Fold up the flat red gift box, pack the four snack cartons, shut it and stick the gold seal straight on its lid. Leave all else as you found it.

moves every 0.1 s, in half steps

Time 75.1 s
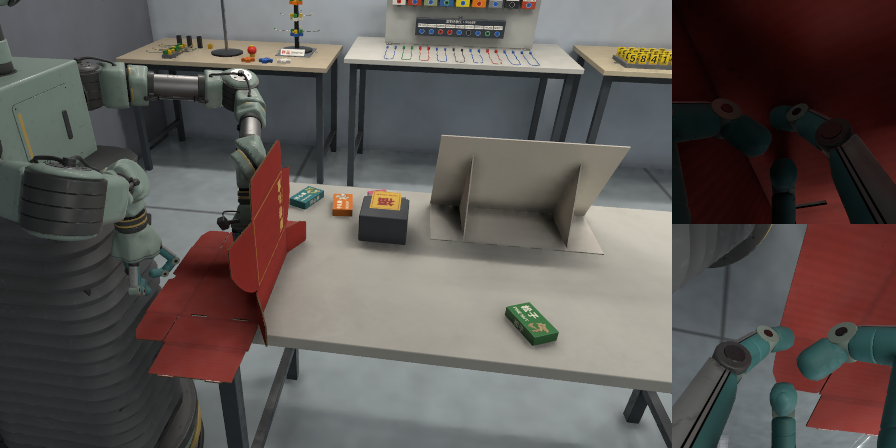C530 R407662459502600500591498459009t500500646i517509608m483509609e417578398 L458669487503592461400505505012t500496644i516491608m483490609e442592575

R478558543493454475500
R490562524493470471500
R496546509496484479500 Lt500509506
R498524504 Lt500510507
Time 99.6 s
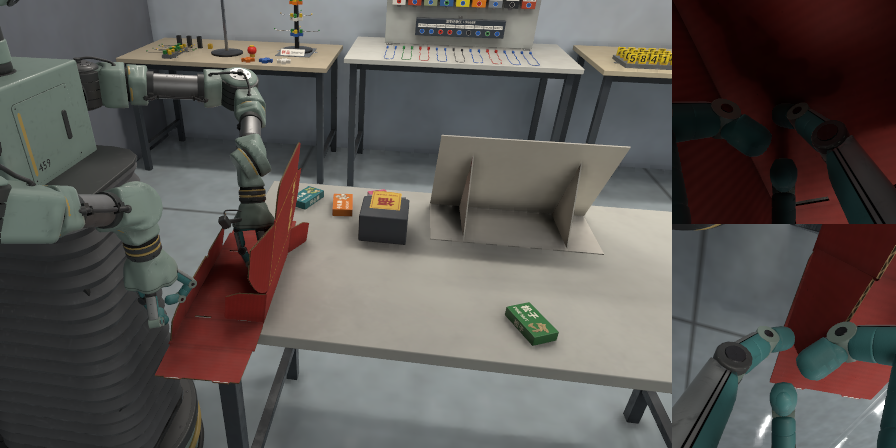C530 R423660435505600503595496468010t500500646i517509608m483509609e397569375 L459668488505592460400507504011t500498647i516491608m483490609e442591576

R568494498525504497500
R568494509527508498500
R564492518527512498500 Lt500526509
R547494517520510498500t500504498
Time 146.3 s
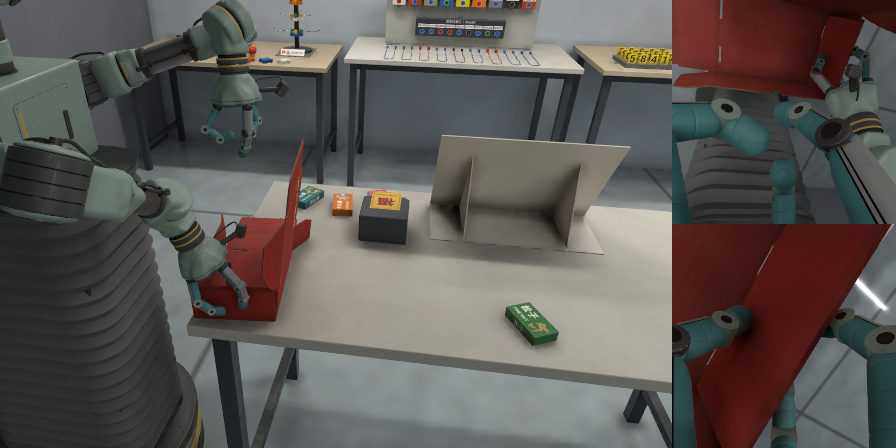C530 R452661449541591500500500400042t500466647i523515646m478513646e413569393 L457598490505599484563485424010t500500647i516491608m483490609e440555567

L604434504500450504500
L615458500498454504500
L621482496498458504500
L623492497498460504500
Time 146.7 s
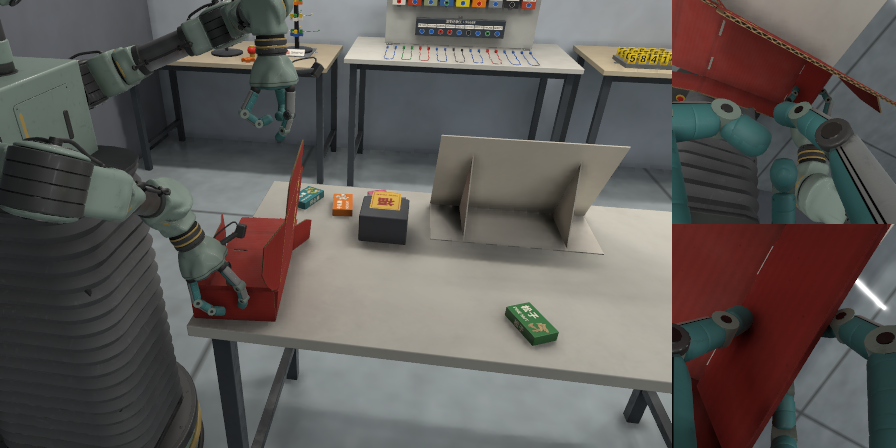C530 R452661449541591500500500400042t500466647i523515646m478513646e413569393 L478589490505599485583487446010t500500647i516491608m483490609e439549559

R497498501 L610508496498464504500
L592522497499470502500
L555542499499480502500
L517554501
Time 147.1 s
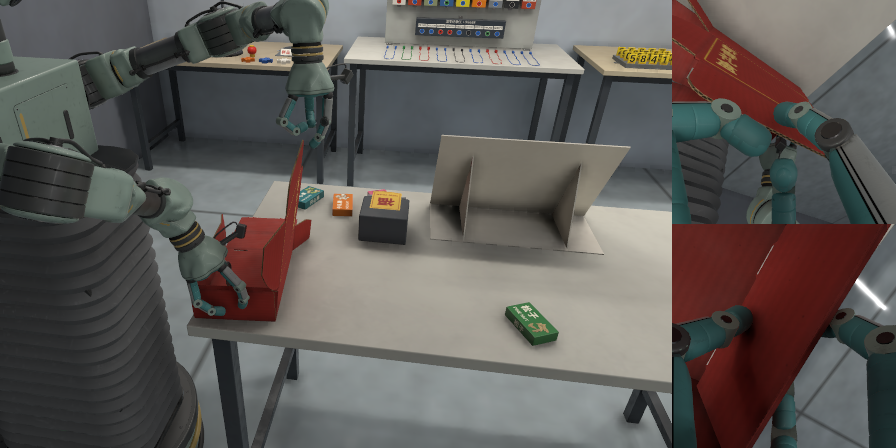C530 R452661449541591500500501400042t500466647i523515646m478513646e413569393 L493594489505599486591490461010t500500647i516491608m483490609e440551547

L481550503
L461536505
L450518505
L446506506
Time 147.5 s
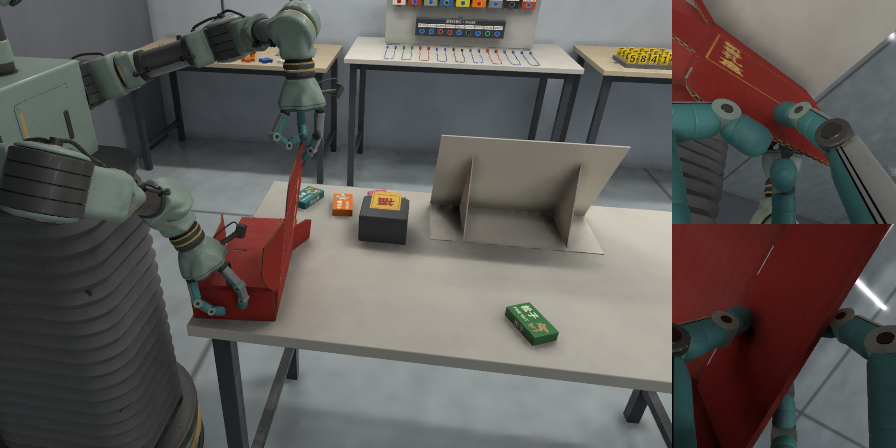C530 R452661449541591500500500400042t500466647i523515646m478513646e413569393 L487600490506599486591489461010t500500647i516491608m483490609e442555553

L445500503
L446500504i500499501
L447502502
L447502502
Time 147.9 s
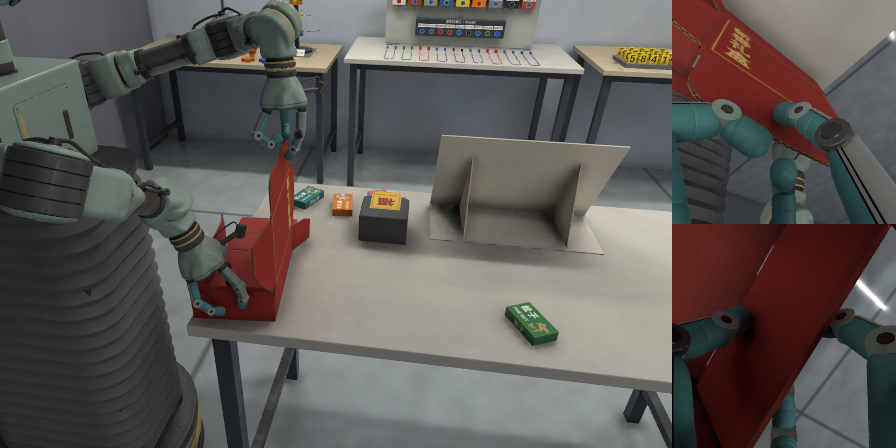C530 R452661449541591500500500400042t500466647i523515646m478513646e413569392 L479599490506599486591489461010t500500647i516491607m483490609e441555559

L447502502e502514522
L449502503i500499502
L462500502
L478500502
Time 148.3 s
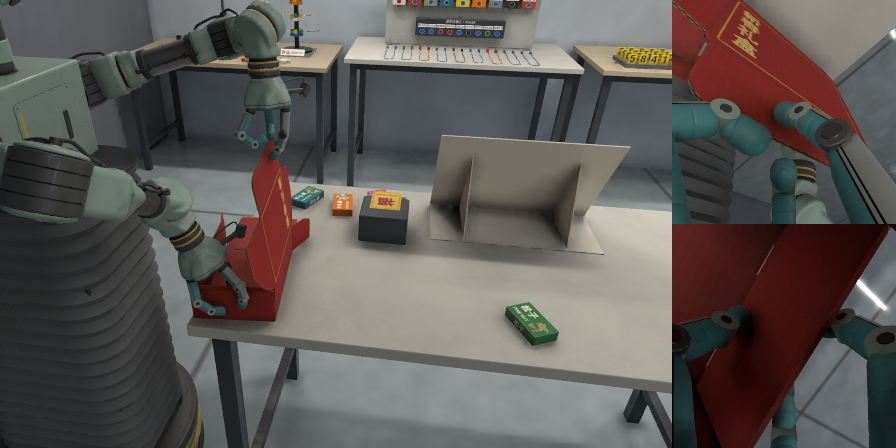C530 R452661449541591500500500400042t500466647i523515646m478513646e413569392 L472600491506599486591489461010t500500647i516491608m483490609e441556562

hold
hold
Lt500500499
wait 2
Rt500507499i493494498m507496498 L487498501
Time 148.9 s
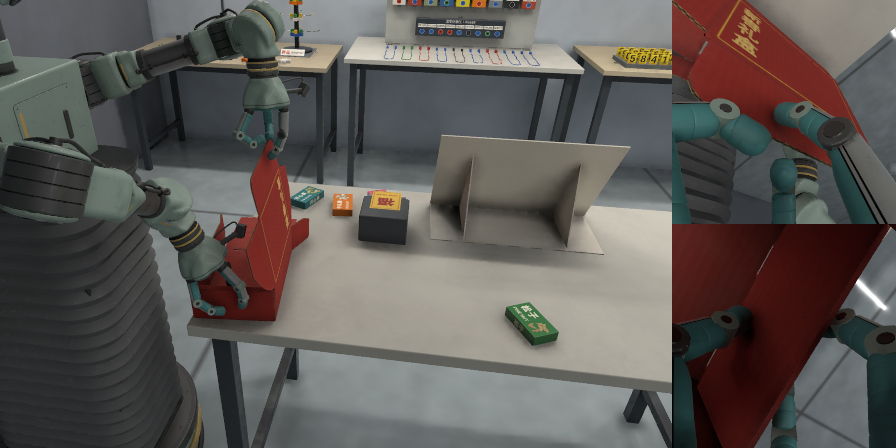C530 R452661449541591500500500400042t500466647i523515646m478513646e413569392 L471600491506599486591489461010t500500646i517490609m483490609e441557563

L477498503
R500500500500502500500 L468496504
Rt500507498i493495497m505496498 L468496504
R500502500t500508498i494495498m506495498 L475496503t500499500
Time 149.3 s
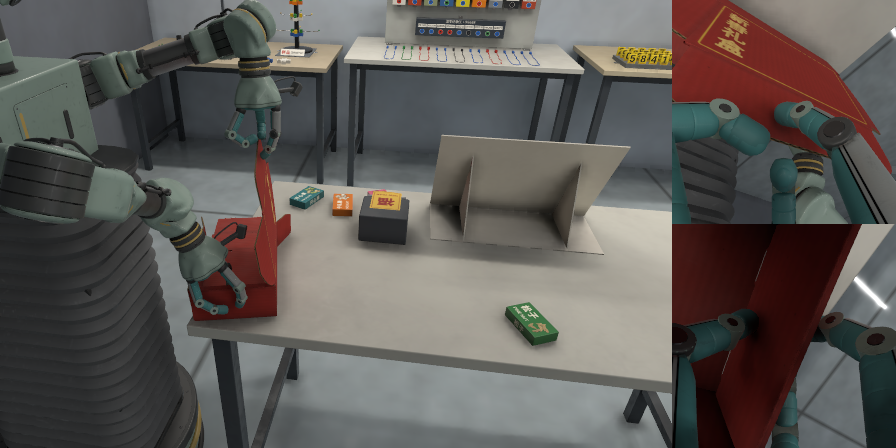C530 R452662449540591500499500400028t500471646i516509644m485511645e413569393 L466600491506599486591489461010t500500646i516490609m483490609e441557565

R500502500499502502500i494496498m506494497 Li500500499
R502502501499504502500t500507498i495497498m505495497
R502502501t500507498i495497498m506494497
R502502501499504502500t500508498i495497498m506494497
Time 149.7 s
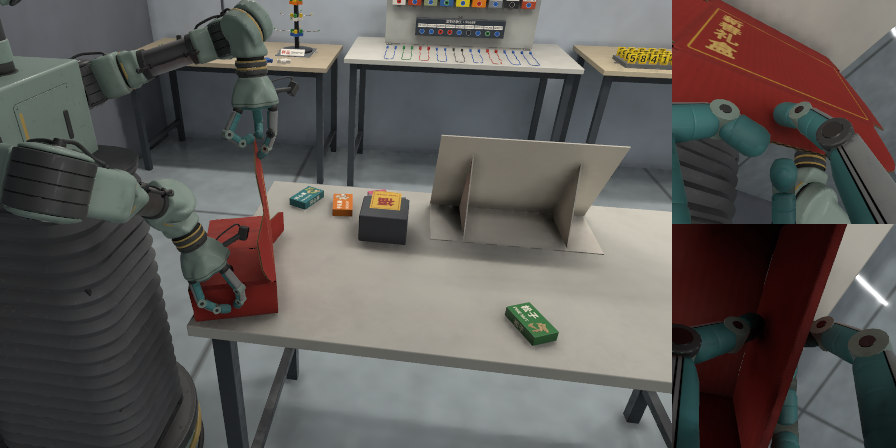C530 R453662449540592499498500400018t500475645i511506642m489509643e413570393 L465600491506599486591489461010t500500646i516490608m483490609e441557565

R500502500t500508498i495497498m507494497
R500502500t500508498i494497498m507494497 Lt500500501
R500504500499502502500t500508497i494496498m507494497
R502504501t500508497i493496497m507494496
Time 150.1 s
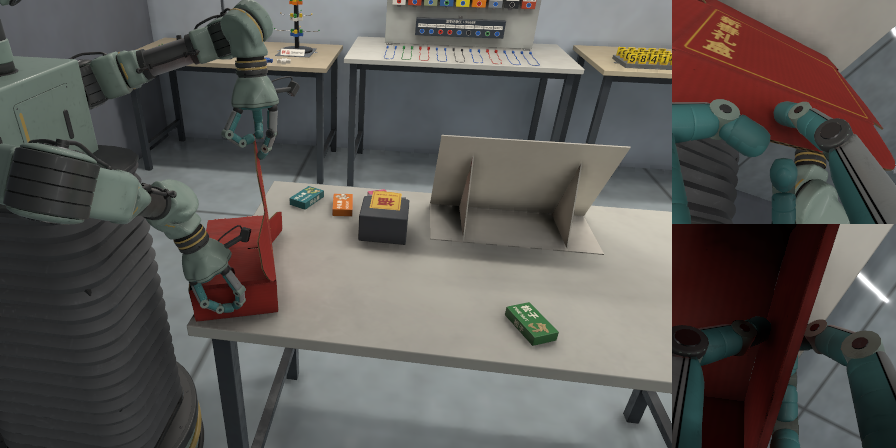C530 R453663449539592498497500400007t500481644i507503641m494505642e414570394 L465600491506599486591489461010t500500648i516490608m483490609e441557565

R503504499501504503500t500509496i492496496m508493495 Lt500500499
Rt500510496i491495495m509493494 Lt500500499
R501502498t500510496i490495495m510493494
R498502499500502500500t500511495i489495493m511492493
Rt500512495i488494493m512491492
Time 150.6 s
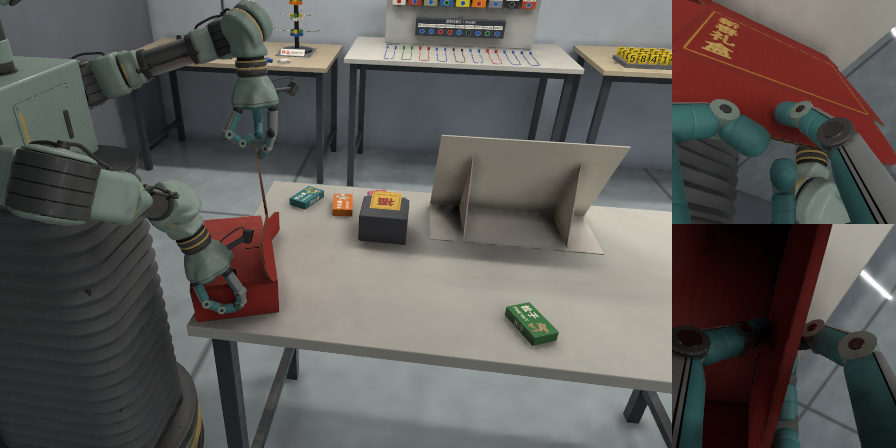C530 R454664449538593499495500400005t500482644i506502642m495505642e414571394 L465599492506599486591489461010t500501647i516490608m483490609e441557565

Rt500513494i487494491m513491491 Lt500499499
Rt500514494i486493491m514490490
Rt500515493i485493490m515490489
Ri484492489m516489488
Rt500516492i483491488 Lt500499500
Rt500517491i482491487m517488486
Rt500518491i481490487m518487486 L496496498t500498500
Ri480490486m519487485
Rt500519490i480489485m520487484
Rt500520489i479489483m520486483 Lt500499499
Ri478489482m521486481
Rt500521488i477488481m522485481
Rt500522487m523485480
Ri476487480m523484479 L497488501
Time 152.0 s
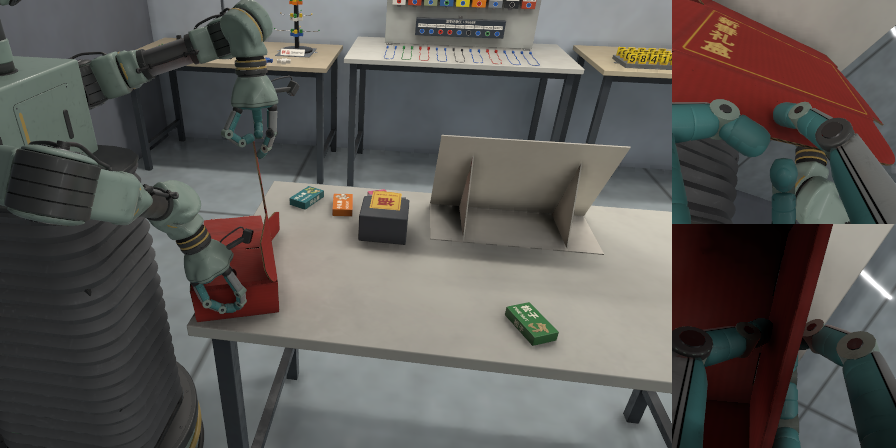C530 R454664449538593499495501400003t500483644i506502642m496504642e414571394 L465599491506599486591489461010t500499646i516490608m483490609e441556565

Rt500523486i475487479m524484478 L497472501
Rt500524486i474487478m524484477 L493458501t500500499
Rt500524485i474486477m525483476 L483450504499502497500
R498500499t500525485i473486476m526483475 L461462510500508496500t500501500
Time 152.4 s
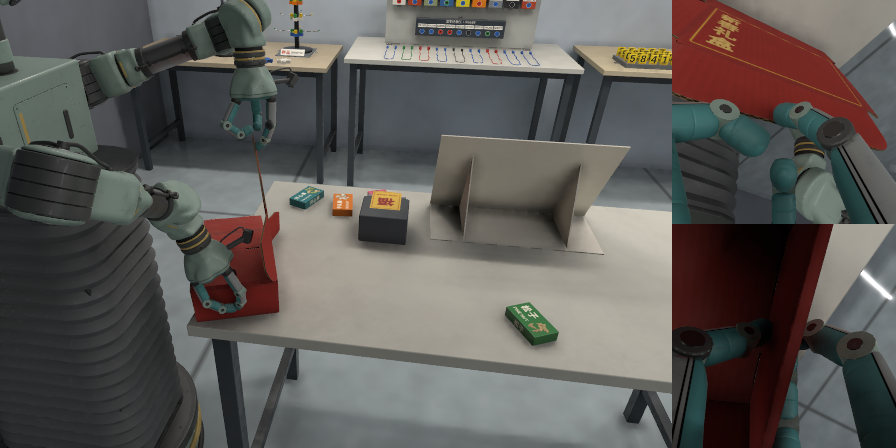C530 R454664449538593499495501400003t500484644i506502642m496504642e414571394 L464594491506599486591489461010t500500646i516490608m483490609e440553565

R498498499t500525484i473486475m526483474 L431486519499514493500
R496498500499502502500 L421526519499512491500t500500501
R487496501499504502500 L430568512498504490500
R480496500499506502500t500520489i477488482m521485482 L451598503498494490500
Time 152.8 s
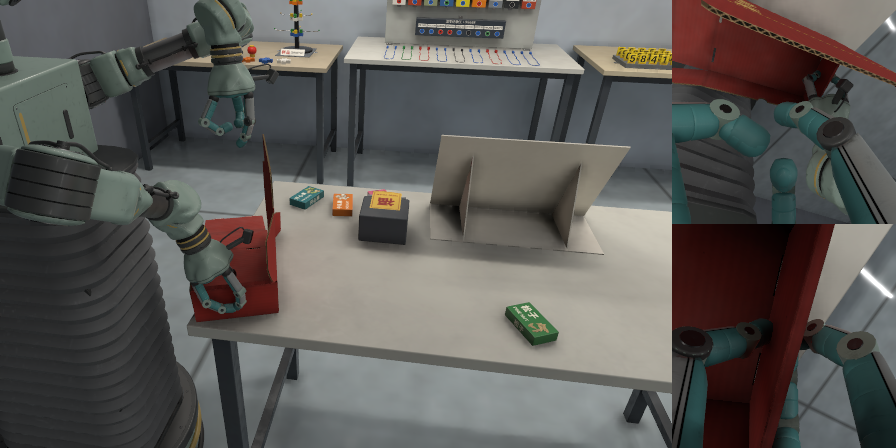C530 R453664449537593498494501400003t500484644i506502642m496505642e414571394 L454596494510598485588484456010t500500647i516490608m483490609e439555571

R477496499499508502500t500517491i481490486m517488486 L464614498497488492500
R477498497499508502500 L470620494497486492500
R476498496499508502500 L470620494497486492500
R475498498499508502500 L471620492495486491500e513590499
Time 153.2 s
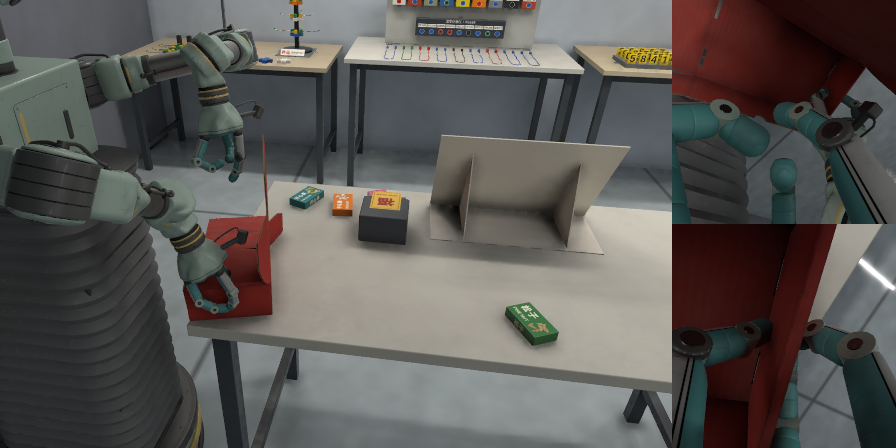C530 R450664449536593497490500400003t500483644i506502642m496505642e414571394 L449614494515598484590479462010t500500647i516490608m483490609e442568572

R475498498499508502500 L472620495495486491500e510596496
R475498498499508502500 L476598494494488493500e507582494
R475498498501506503500 L484560498
R476498496501506503500 L492522499499498497500
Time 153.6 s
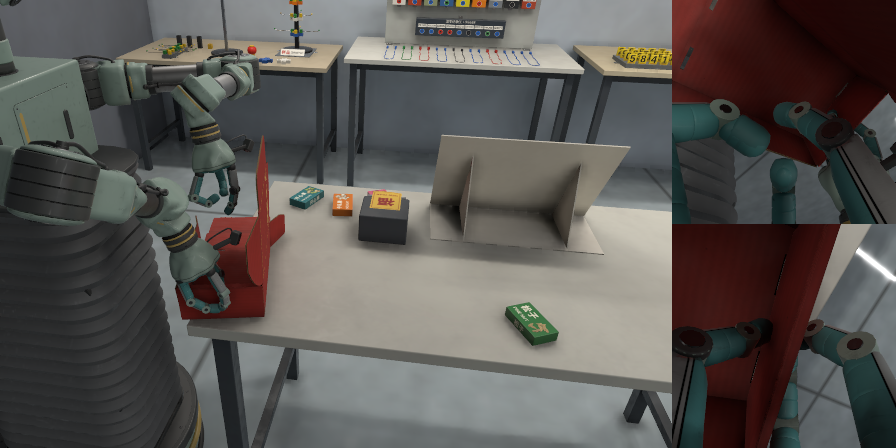C530 R446664449535594495485500401003t500483644i506502642m496504642e414571394 L445634493521596483592474470010t500500647i516490608m483490609e443581572

R476498496499508502500
R479498498499506502500
Rm518488485
hold
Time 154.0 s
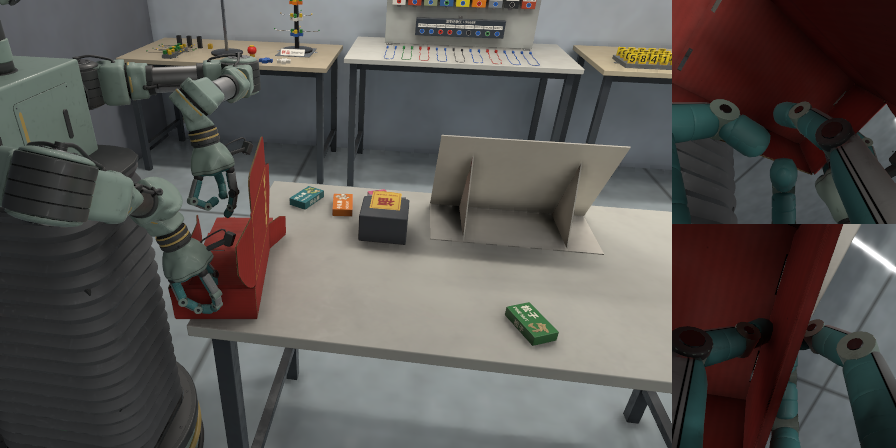C530 R443664448534594494482500402003t500483644i506502642m496504642e413571393 L445634492522596483592474470010t500500647i516490608m483490609e443581572

hold
R497498501
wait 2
R497498501500504500500 L502502520500526496500
R497498501500508500500 L508504542500554489500
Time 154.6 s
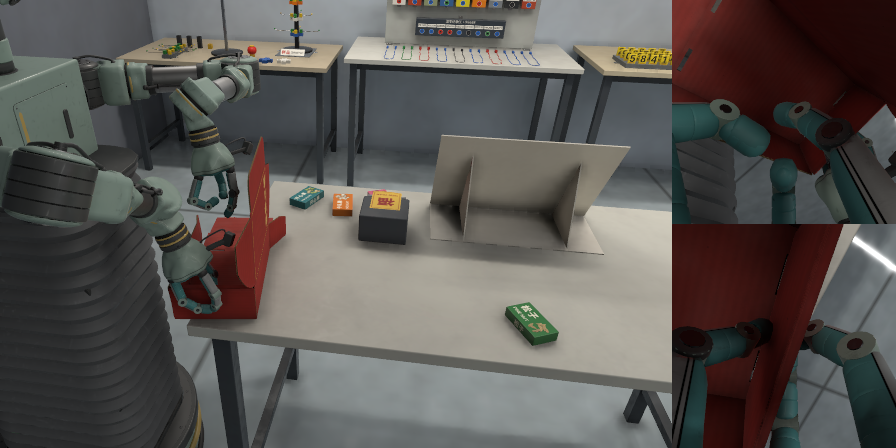C530 R442664448534594494482500402003t500483644i506502642m496504642e413571393 L445634492522596483591474469010t500500647i516490608m483490609e443581572

R497498501500512500500 L511508561500574485500
R497498503500512500500 L511508567499580482500
R497498503500512500500 L512508566498582480500
R497498501500512500500 L513506564498582478500
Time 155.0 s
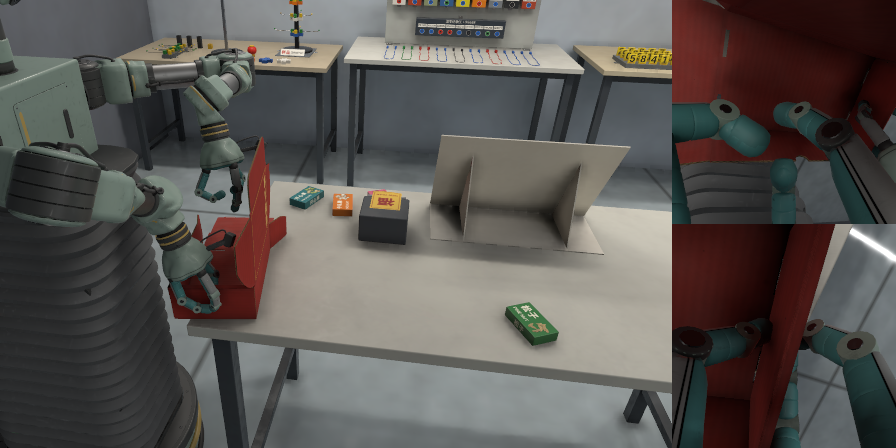C530 R442664448533594492475500403003t500483644i506502642m496505642e414571394 L447636503521594472565466432010t500500647i516490608m483490609e437582589

R497498501500512500500 L513506564497580475500
R498498499498512499500t500519490i479489484m519486484 L513506564498580473500
R496498500498512499500t500522488i476488481m522485480 L513508564497578471500
R497498501498512499500t500524485i474486477m525483476 L512508559498574469500
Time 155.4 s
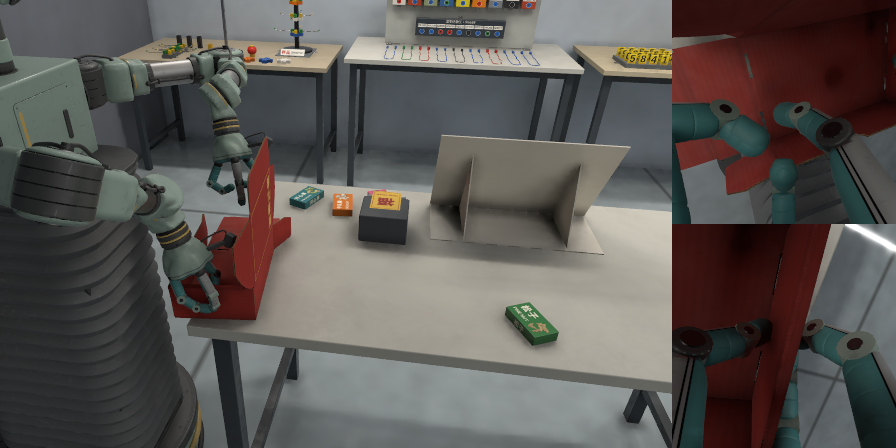C530 R442664448533594490470500405003t500483644i506502642m496505642e415572395 L449637512519591463528459413010t500500647i516490608m483490609e427583605

R498498499500510500500t500526484i472485475m526482474 L508504542497552477500
R498498499i472485474m527482473 L504502521499528487500
L500498504
hold
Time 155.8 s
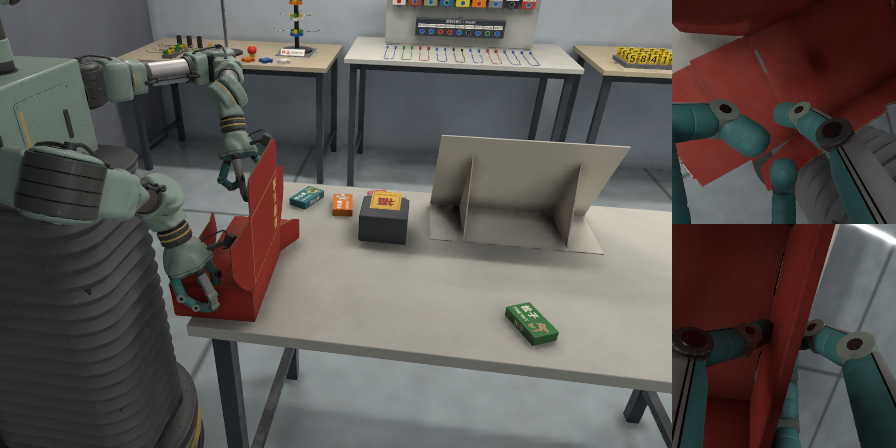C530 R442664449532594488465500406003t500484644i506502642m496505642e415572396 L451638519518588456497456410010t500500647i516490608m483490609e421584612

Rm527482474
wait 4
R499498497
hold
hold
R497502497t500524486i474486478m524483477
R497506497t500522487i476487480m523484479
R497512497t500521488i477488481m522485480
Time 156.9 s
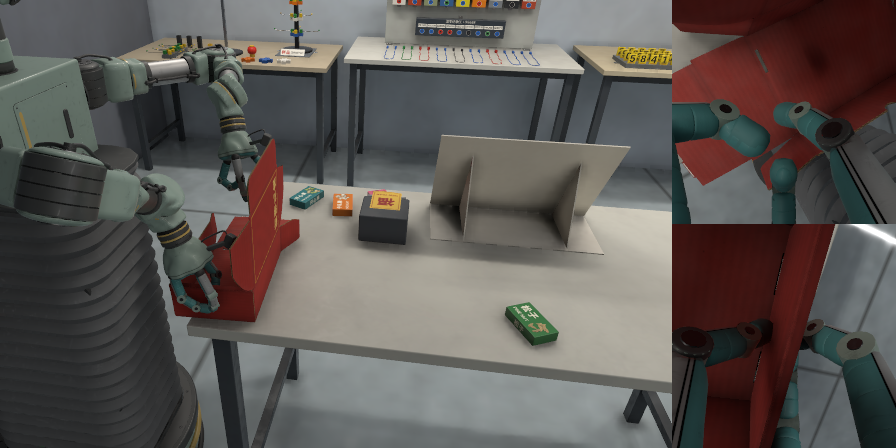C530 R442664448532594488465500406003t500484644i506502642m496505642e415572395 L451638519518588456497456410010t500500647i516490608m483490609e422584612

R497516497t500520489i478488483m521485482
R497520497i478489483m520486482 L498498499
R497524497t500519490i479489484m519486483
R497528497
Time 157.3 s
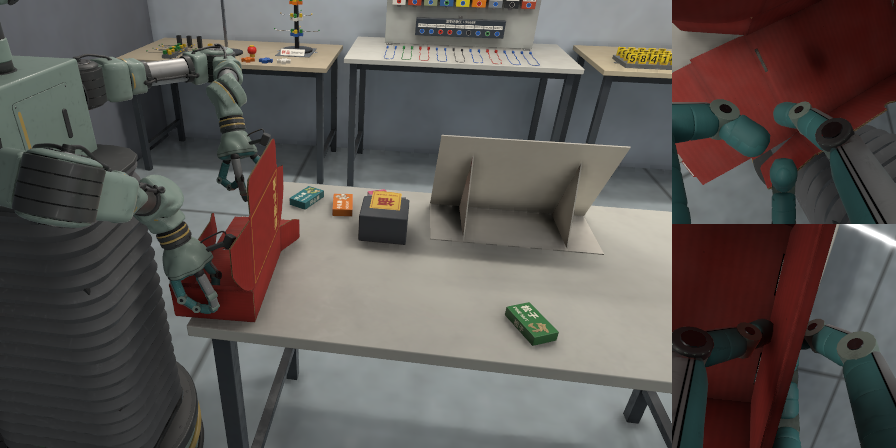C530 R442664448533594489465501406003t500484644i506503642m497505642e415573395 L451638519518588456497456410010t500500647i516490608m483490609e422584612

R497530497m519486484
Ri479489484
Rt500518491m518486485
Rt500517491
hold
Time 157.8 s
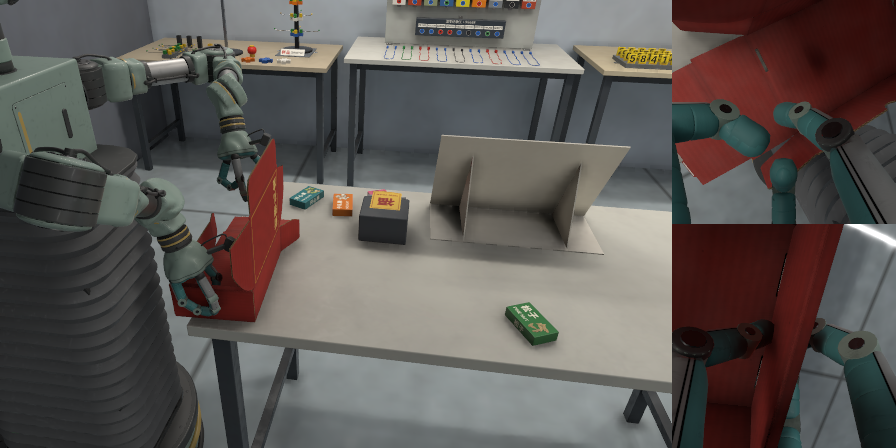C530 R442666448533594489465501406003t500485643i507503642m498505642e415574395 L451638519518588456497456410010t500500647i516490608m483490609e422584612

Ri479489485m517486485
hold
R495520496
R495524496
R495528496
R495530496
R497528497
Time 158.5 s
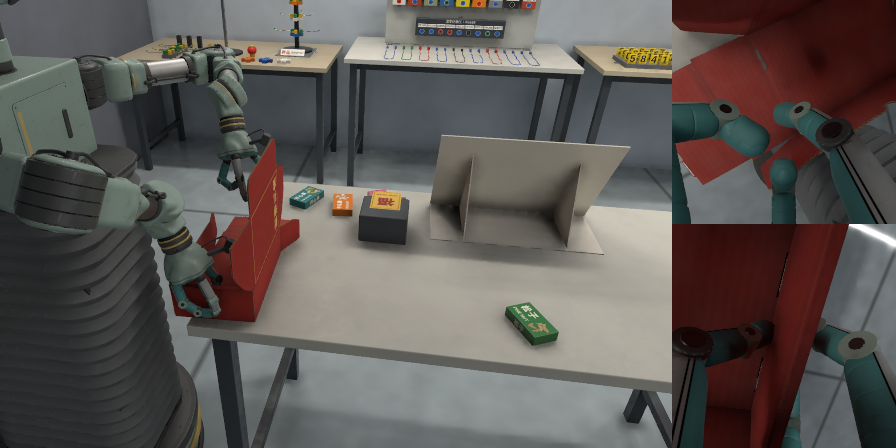C530 R442667449533594489465501406003t500485643i507503642m498506642e415575395 L451638519518588456497456410010t500500647i516490608m483490609e422584612

hold
R495524496
hold
hold
R497516497 L496504479502476512500
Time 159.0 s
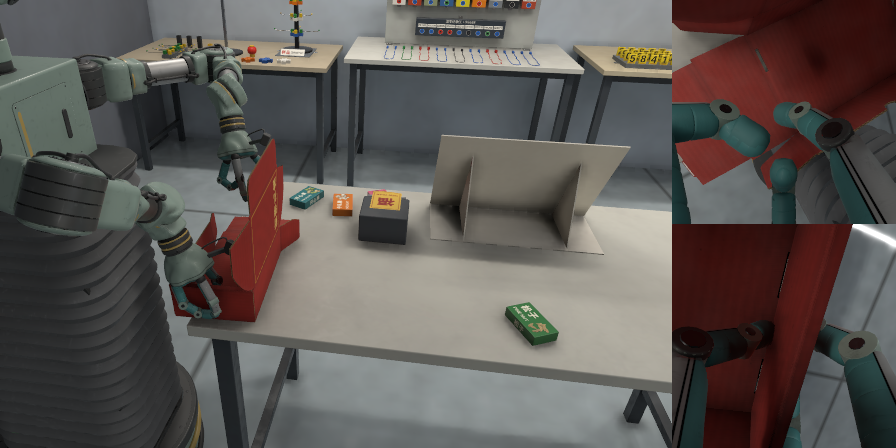C530 R442668449533594489466502406003t500485643i507503643m498506642e415576395 L451638519518588456497456410010t500500647i516490608m483490609e422584612

R498510499 L490508461502452522500
R498506499 L486512444503434529500
R498504499e507496514 L485512442503426529500
R498504499 L485512442504424528500e557508415
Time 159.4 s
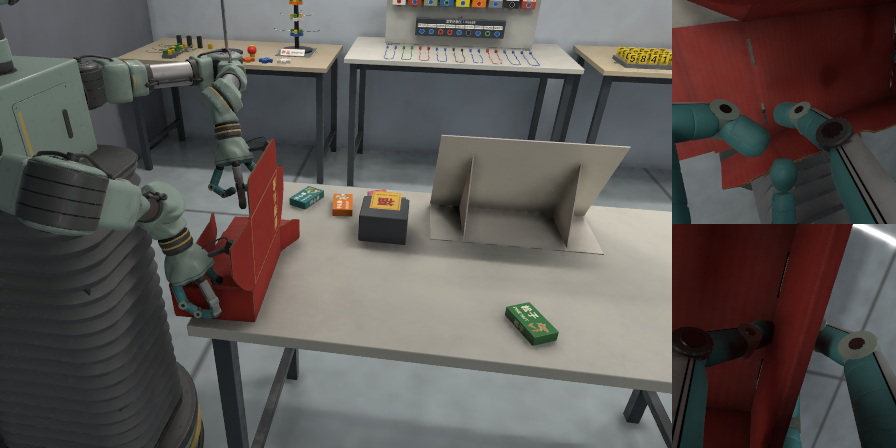C530 R442667448533594489466501406003t500485643i507503643m498506642e415575395 L450640513518591462525458413010t500500647i516490608m483490609e429586603

L485514442504422526500e555506415
L487512443503422525500
L487514443503422523500
L485514442502422520500
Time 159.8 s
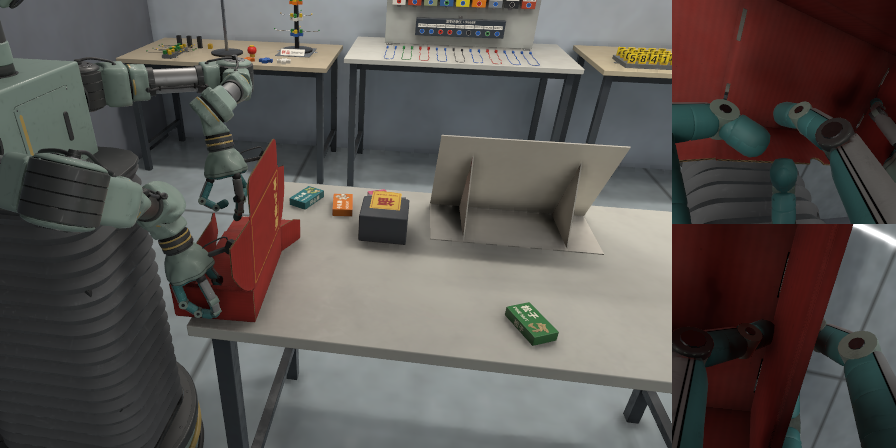C530 R442667449533594489466501406003t500485643i507503643m497506642e416575396 L447643504519594472566467433010t500500647i516490608m483490609e437587588

L484520444502422516500
L486540446501428513500
L490558452500438511500
L494576458496452509500
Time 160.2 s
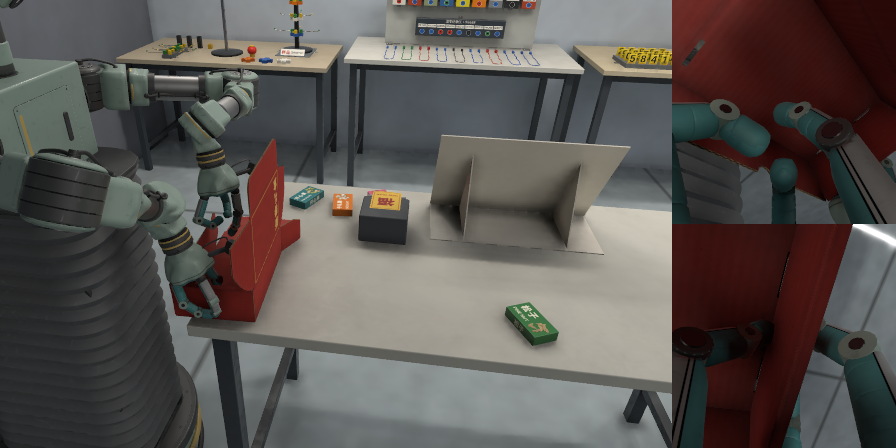C530 R442667449533594489466501406003t500485643i507503643m497506642e416575396 L445649494519597483593476472010t500500647i516490608m483490609e442592573

L497582466495466507500
L497582475496476505500
L498574484497484501500
L499560491498490499500
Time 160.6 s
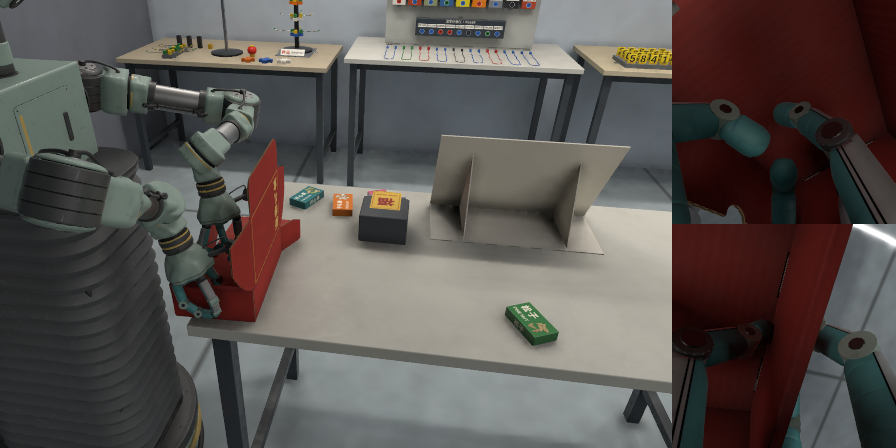C530 R442667449533594489466501406003t500485643i507503643m497506642e416575396 L445663489519597484597479489010t500500647i516490608m483490609e442603567

L500546496
L498538499
L498534499
L496528500
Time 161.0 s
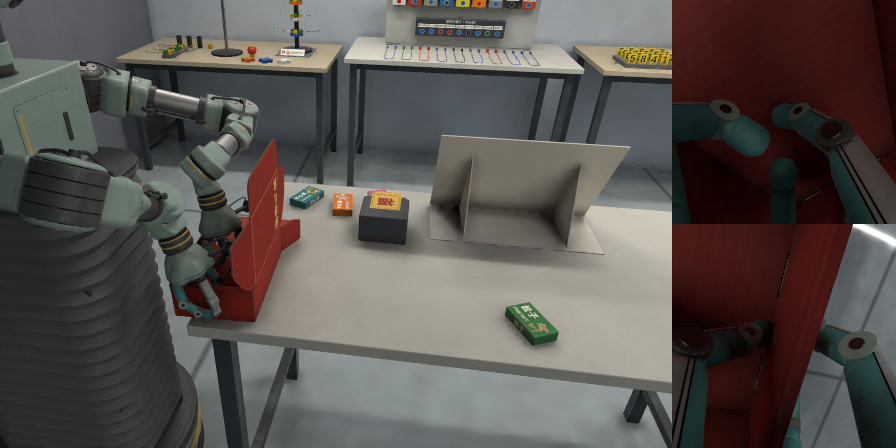C530 R442667449533594489465501406003t500485643i507503643m497506642e416575396 L446668488521596484597478491011t500498645i516490608m483490609e441608567

L493528501t500503502
hold
hold
R501500498497498501500t500513494i483491489m513489489 Lt500505504
R505496498497496501500t500504498i494497497m505496497
